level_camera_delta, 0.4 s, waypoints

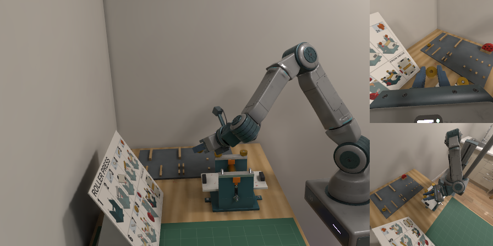R 29 553 1217, -60 53 59, 70 0 71, 26. Base. Camera 753, -1 35 94, 100 4 0

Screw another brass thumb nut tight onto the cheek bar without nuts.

R554510432501499499489 B500500500
